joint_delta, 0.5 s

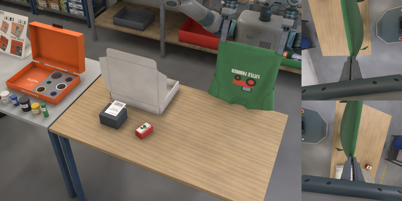R joints 136 37 -77 122 -56 102 1, 394 -143 1224, 34 0 -94, 94 0 34, 6. L joints 141 38 -82 122 -55 99 -1, 393 149 1225, 34 0 -94, -94 0 -34, 4. Torso joints 596. Base. Camera 1947 244 2183, -66 -36 -66, -45 89 -3

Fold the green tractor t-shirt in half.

R512501514522548495532501 L511504515522547497527496 B500500500
